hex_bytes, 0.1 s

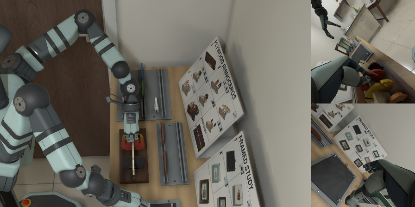R -63 1264 658, 0 100 0, 100 0 7, 81, tips 13 -10 103, 18 89 104, 3 90 105, -11 90 102. L -81 1390 1012, 4 100 -6, -5 7 100, 0, tips 13 -31 104, 14 -45 106, 5 -37 57, -8 -35 51. Base. Camera 1522, 1 76 65, 100 -1 0

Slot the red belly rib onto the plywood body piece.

800800800800800800000800800800800800800800800800800800800800800820800800800FFF800800800800800800800800800800800800800800800
